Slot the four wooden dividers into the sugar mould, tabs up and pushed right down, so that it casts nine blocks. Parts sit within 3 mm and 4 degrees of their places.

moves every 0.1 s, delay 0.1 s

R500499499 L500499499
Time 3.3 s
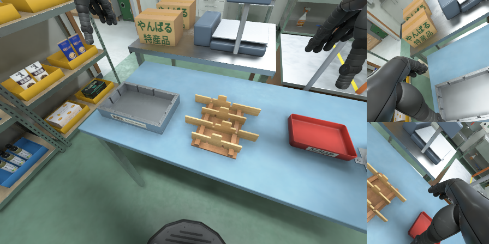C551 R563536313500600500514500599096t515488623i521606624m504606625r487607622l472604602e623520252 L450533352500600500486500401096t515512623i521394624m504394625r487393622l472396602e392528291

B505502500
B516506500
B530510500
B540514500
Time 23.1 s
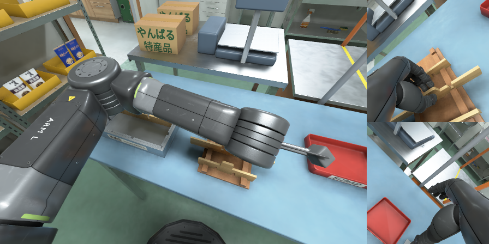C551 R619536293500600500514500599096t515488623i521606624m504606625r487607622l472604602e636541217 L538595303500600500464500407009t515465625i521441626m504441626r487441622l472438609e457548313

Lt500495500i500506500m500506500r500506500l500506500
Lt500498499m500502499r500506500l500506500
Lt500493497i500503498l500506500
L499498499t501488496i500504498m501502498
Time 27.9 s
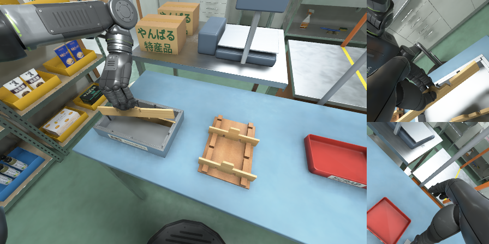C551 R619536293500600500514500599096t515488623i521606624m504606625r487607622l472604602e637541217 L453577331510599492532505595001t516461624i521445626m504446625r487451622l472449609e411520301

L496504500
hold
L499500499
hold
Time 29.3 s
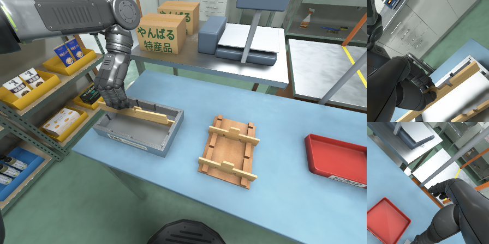C551 R619535293500600500514500599096t515488623i521606624m504606625r487607622l472604602e636541217 L452577331507599493544503590001t516461624i521445626m504446625r487451622l472449609e413518300

L499508499
L499505499
L499502499t499489497i499508497m500503499
hold
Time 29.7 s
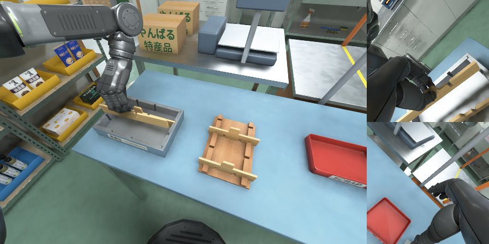C551 R619535293500600500514500599096t515488623i521606624m504606625r487607622l472604602e637541217 L452580331507599493544503590001t516461624i521445626m504446625r487451622l472449609e412519301

hold
hold
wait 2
L498499500
hold
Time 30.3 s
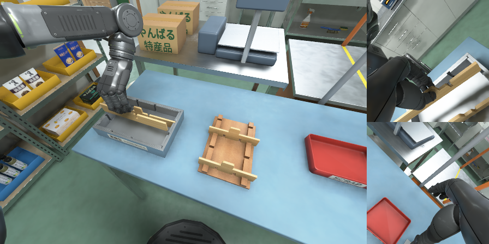C551 R619535293500600500514500599096t515488623i521606624m504606625r487607622l472604602e637541217 L452580331507599493544503590001t516461625i521445626m504445626r487451622l472449609e412519301

hold
hold
L498504499500498498500
L498509499500496496500
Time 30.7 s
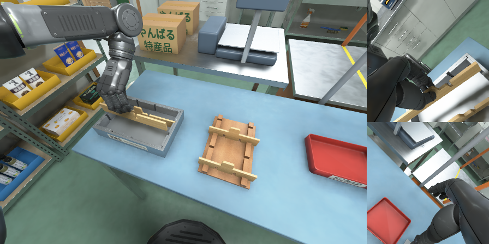C551 R619535293500600500514500599096t515488623i521606624m504606625r487607622l472604602e636541217 L452581331508599493543503590001t516461625i521445626m504445626r487451622l472449609e412520301

L498508499
L498505499e500500500
L499505499
L499505499
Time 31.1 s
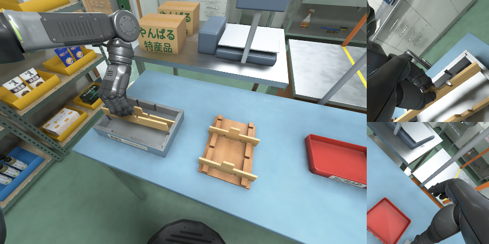C551 R619535293500600500514500599096t515488623i521606624m504606625r487607622l472604602e637541217 L451584331511599493541502591001t516461625i521445626m504445626r487451622l472449609e411521301

L498505499
L497504500
hold
hold
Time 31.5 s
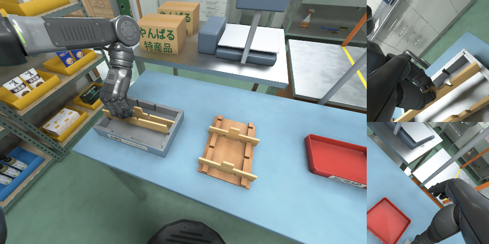C551 R619536293500600500514500599096t515488623i521606624m504606625r487607622l472604602e637541217 L451586331511599493541502591002t515461625i521445626m504445626r487451622l472449609e410522301

hold
L499499499501499500500
L500500499501499501500
L501502499501500503500
L501504499502500504500
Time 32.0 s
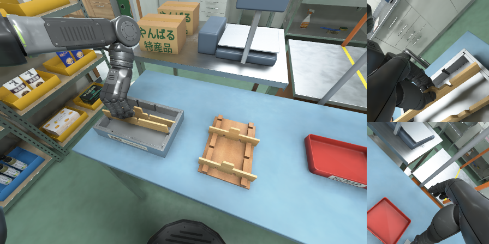C551 R619536293500600500514500599096t515488623i521606624m504606625r487607622l472604602e637541217 L451587331509599494540502591002t515461625i521445626m504445626r487451622l472449609e411522301

L501505499502500503500
L501504499501500502500
L500504498
L500505498500500501500
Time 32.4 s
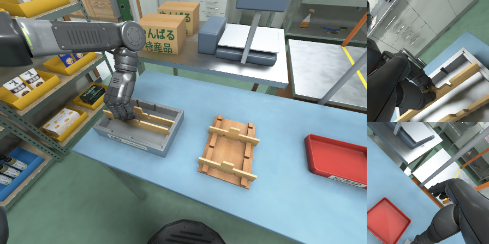C551 R619536293500600500514500599096t515488623i521606624m504606625r487607622l472604602e637541217 L452589331505600496540502591002t515461625i521445626m504445626r487451622l472449609e412523302

L499505499
L499505499
L499505499
L499505499501500500500e502500501
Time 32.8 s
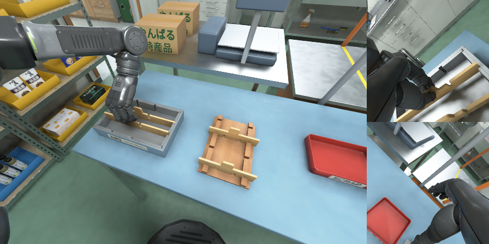C551 R619536293500600500514500599096t515488623i521606624m504606625r487607622l472604602e637541217 L452592331504600496540502591002t515461625i521445626m504445626r487451622l472449609e412524303

L499504500e504499502
L500504499
L500505499
L499505499
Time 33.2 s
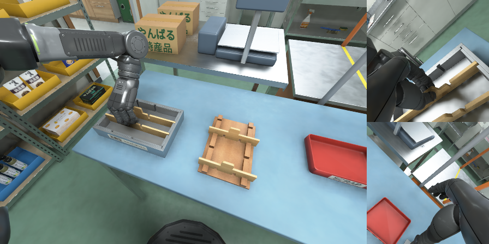C551 R619536293500600500514500599096t515488623i521606624m504606625r487607622l472604602e636541217 L452594331504600497540501591002t515461625i521445626m504445626r487451622l472449609e413524303

L499503500
hold
L499499499
hold
hold
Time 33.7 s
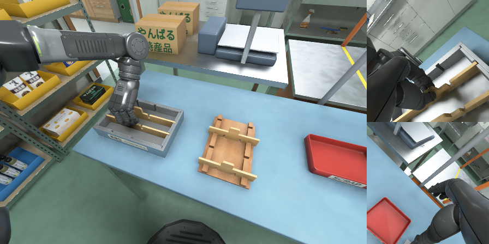C551 R619536293500600500514500599096t515488623i521606624m504606625r487607622l472604602e637541217 L452595331504600497540501591001t515461625i521445626m504445626r487451622l472449609e413524303

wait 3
Lt500492497i500505498
Lt500498499i500502499m500501499
Lt500501500i500499500m500499500r500499500l500499500
Lt500501500i500499500m500498500r500498500l500498500
Lt500502500i500498500m500498500r500497500l500497500
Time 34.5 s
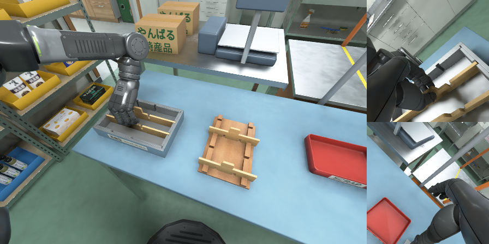C551 R619536293500600500514500599096t515488623i521606624m504606625r487607622l472604602e637541217 L452595331504600497540501591004t516463625i521444626m504444626r487450622l472448609e413524303

Lt500502500i500497500m500497500r500497500l500497500
Lt500506500i500494500m500494500r500493500l500493500
Lt500507500i500494500m500493500r500491500l500490500
Lt500505500r500493499l500492500
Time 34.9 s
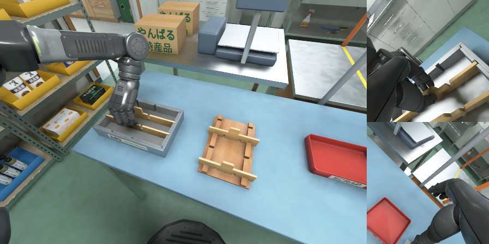C551 R619536293500600500514500599096t515488623i521606624m504606625r487607622l472604602e637541217 L452595331504600497540501591015t515468625i521438626m504438626r487443622l472441609e413524303

Lr500492500l500493500
Lr500495500
hold
hold
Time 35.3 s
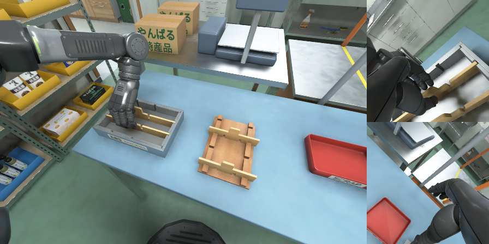C551 R619536293500600500514500599096t515488623i521606624m504606625r487607622l472604602e637541217 L452595331504600497540501591020t515471625i521436626m504436626r487436622l472434609e413524303

hold
L499497500
L499491500
L499484499
L500476498
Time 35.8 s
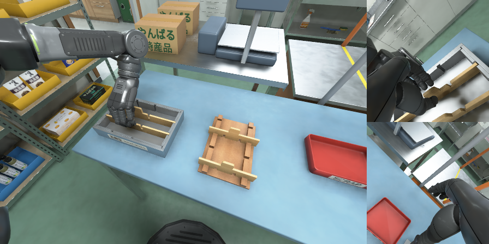C551 R619536293500600500514500599096t515488623i521606624m504606625r487607622l472604602e637541217 L452592331504600497540501591020t515471625i521436626m504436626r487436622l472434609e413524303

L502473497
L511479493e508488499
L521489488e512490501
L534496481500499501500e517493504
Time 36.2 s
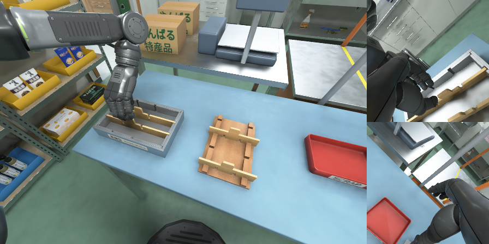C551 R619535293500600500514500599096t515488623i521606624m504606625r487607622l472604602e637541217 L456583329504600497540501592020t515471625i521436626m504436626r487436622l472434609e413520302

L544498476e523494506
L550499472501499501500e529492506
L552500470e533493506
L553499470500499500500e536495506
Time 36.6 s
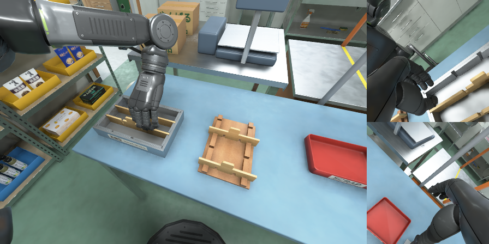C551 R619536293500600500514500599096t515488623i521606624m504606625r487607622l472604602e636541217 L478583317502600498539501592020t515471625i521436626m504436626r487436622l472434609e427515304

L554499470500498500500e540496505
L553499470e540501505
L554499470501499500500e538517510
L554501471501499500500e538525511
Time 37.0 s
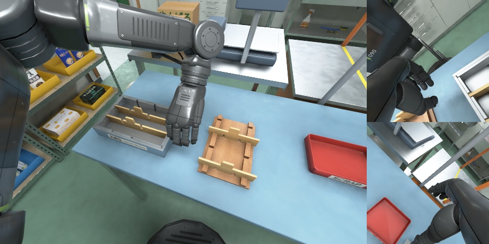C551 R619536293500600500514500599096t515488623i521606624m504606625r487607622l472604602e636541217 L503583304500600499537501593020t515471625i521436626m504436626r487436622l472434609e444517307

L551502472e542522506
L546504474500499500500
L537504479501499500500e534514499
L525503485e522515500
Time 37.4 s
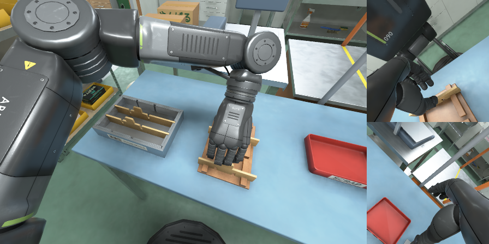C551 R619535293500600500514500599096t515488623i521606624m504606625r487607622l472604602e636541217 L523584293499600500536501593020t515471625i521436626m504436626r487436622l472434609e461524308

L514501491e513517502
L506499496
hold
hold
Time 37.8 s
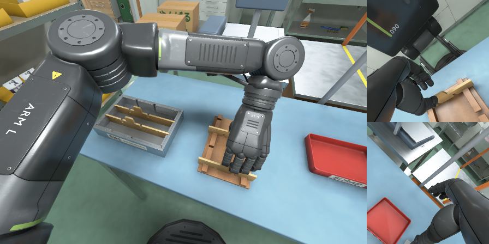C551 R619535293500600500514500599096t515488623i521606624m504606625r487607622l472604602e636541217 L527584291500600500536500593020t515471625i521436626m504436626r487436622l472434609e464529309

L499500499
L499504499
L499510499500499500500e500513503
L499517499e500520504
L499521499t500495500i500504500m500504500r500503500l500504500e500526505
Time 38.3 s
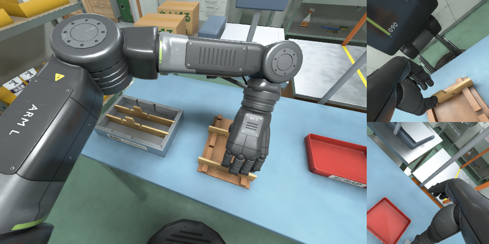C551 R619535293500600500514500599096t515488623i521606624m504606625r487607622l472604602e636541217 L527588291500600500535501594020t515471625i521436626m504436626r487436622l472434609e464534310

L499518499t500493500i500506500m500506500r500505500l500506500e501521503
L499512499t500493500i500506500m500506500r500505500l500506500e501516502
L499504499501500499500t500494499i500506499m500506499r500505500l501506500e500508501
Lt499494500i500506500m500506500r500505500l501506500
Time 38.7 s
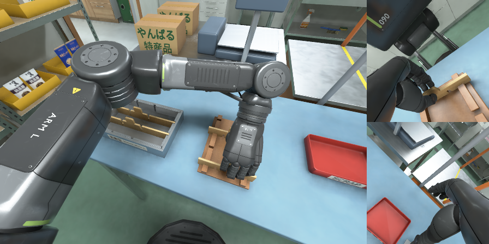C551 R619536293500600500514500599096t515488623i521606624m504606625r487607622l472604602e636541217 L527595291500600500535500594007t516464625i521442626m504442626r487440622l472440609e464541311

Lt499495500i500506500m500506500r500505500l500506500
Lt500498499i500501499m500501499r500507500l500505500
Lt501493497i500502498
Lt501489495i500503497m500501498
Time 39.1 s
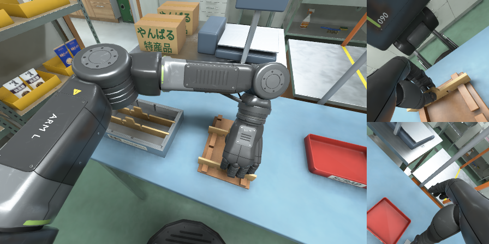C551 R619535293500600500514500599096t515488623i521606624m504606625r487607622l472604602e636541217 L527595291500600500535500594003t515463626i521445626m504445626r487446622l472446610e463541311

L499495499t501490497
L499488499i499506499m501504499
L499478499t501493498i499506499
L499471500
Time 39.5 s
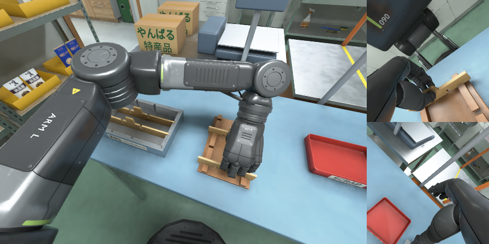C551 R619535293500600500514500599096t515488623i521606624m504606625r487607622l472604602e636541217 L527592291500600500535500594002t515461624i521444626m504444626r487450622l473448610e463539311

L499468499e502481496
L499468499
L499475499
L499485499
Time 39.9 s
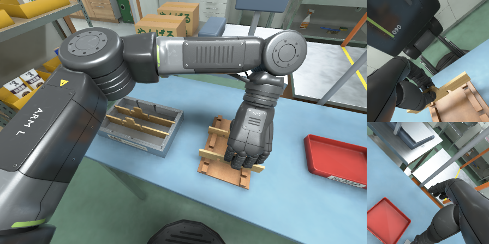C551 R619536293500600500514500599096t515488623i521606624m504606625r487607622l472604602e636541217 L527579291500600500535500594002t516461624i521444626m505444626r487450622l473448610e463533310

L499493499
hold
hold
L495499502500497500500
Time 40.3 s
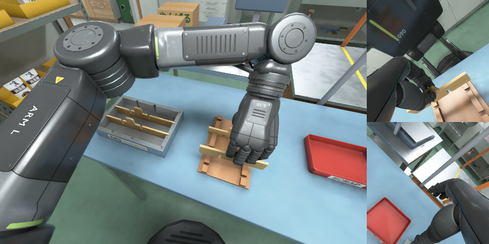C551 R619536293500600500514500599096t515488623i521606624m504606625r487607622l472604602e636541217 L527577291500600500535500594002t516461624i521444626m505444626r487450622l473448610e464532310

L490499505500494500500
L481499510500489499500e475499505
L473499515501483499500e461496505
L465499520501477498500e450498504
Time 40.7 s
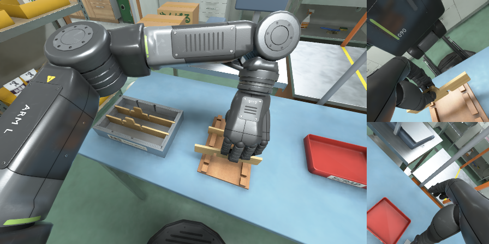C551 R619536293500600500514500599096t515488623i521606624m504606625r487607622l472604602e636541217 L521577294501600500523499597002t516461624i521444626m505444626r487450622l472448610e452531312

L460498524501474498500e442502501
L458499525500472498500e439503496
L457499526500471498500e440502491
L457498526500471498500e441503486
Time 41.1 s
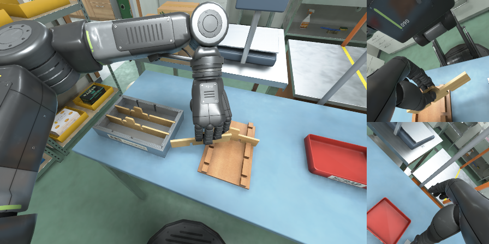C551 R619536293500600500514500599096t515488623i521606624m504606625r487607622l472604602e636541217 L505577305503600502483498598002t516461624i521444626m505444626r487450622l473448610e426532310

L457499526500471497500e444504482
L457499526500472497500e447505478
L457499526500472497500e452506476
L457499526500471497500e456506474
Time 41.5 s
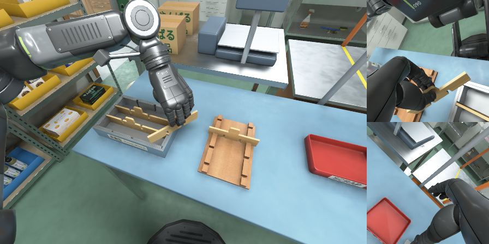C551 R619536293500600500514500599096t515488623i521606624m504606625r487607622l472604602e636541217 L489576316506600504447500585002t516461624i521444626m505444626r487450622l473448610e407534303

L458499525500472498500e461505473
L462499523500475498500
L467501519500478498500
L475503514500484498500
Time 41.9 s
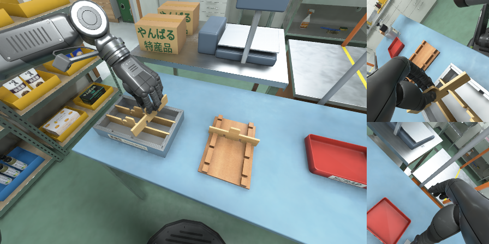C551 R619535293500600500514500599096t515488623i521606624m504606625r487607622l472604602e637541217 L469576328508599506414503552002t516461624i521444626m505444626r487450622l473448610e388537290

L484503509500490498500
L492502504500495499500
L497501501500498500500
hold
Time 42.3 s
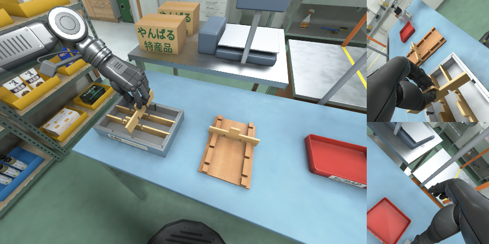C551 R619535293500600500514500599096t515488623i521606624m504606625r487607622l472604602e637541217 L464578332509599507408506540002t516461624i521444626m505444626r487450622l473448610e385539287

hold
hold
L500507499
L500514499501500500500
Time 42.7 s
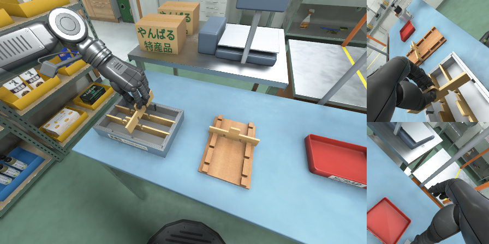C551 R619536293500600500514500599096t515488623i521606624m504606625r487607622l472604602e637541217 L464579332509599507408505539002t516461624i521444626m505444626r487450622l473448610e385539287

L500512499
L500506499
L499505499
L499505498
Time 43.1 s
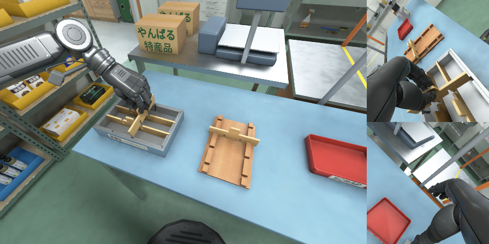C551 R619536293500600500514500599096t515488623i521606624m504606625r487607622l472604602e637541217 L464584332509599508408505539002t516461624i521444626m505444626r487450622l473448610e385541287

L499504498e499500499
L498503498e499497498
L499501498e499499499
L499500498
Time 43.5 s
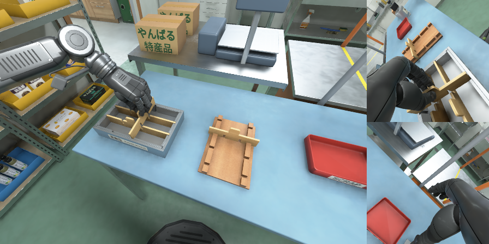C551 R619536293500600500514500599096t515488623i521606624m504606625r487607622l472604602e637541217 L464586332509599508408505539002t516461624i521444626m505444626r487450622l473448610e384541287

hold
hold
hold
hold
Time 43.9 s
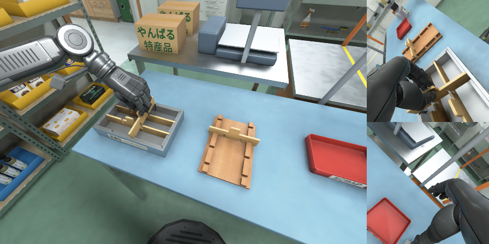C551 R619535293500600500514500599096t515488623i521606624m504606625r487607622l472604602e637541217 L463585331509599508408505539002t516461624i521444626m505444626r487450622l473448610e384541286

L500500499499501500500
L500502500498501500500
L500504501497500501500
L500504502496500502500
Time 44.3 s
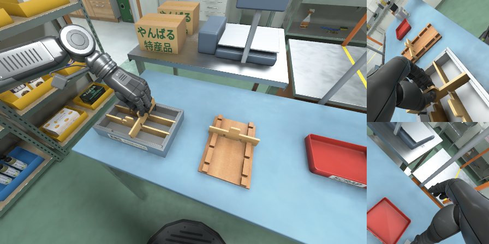C551 R619535293500600500514500599096t515488623i521606624m504606625r487607622l472604602e637541217 L464587332508600505408506540002t516461624i521444626m505444626r487450622l473448610e385541288

L501504502496500502500
L501504501497500501500
L500504501497500501500
L500504501
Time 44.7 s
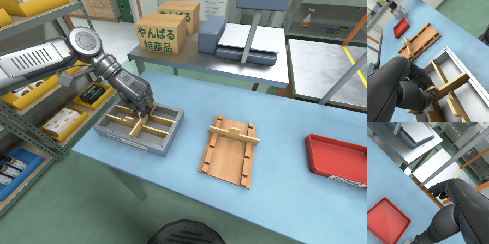C551 R619535293500600500514500599096t515488623i521606624m504606625r487607622l472604602e637541217 L464589332506600499408506539002t516461624i521444626m505444626r487450622l473448610e387542290

L500505500
L499505500500500500500
L499505499
L499504499
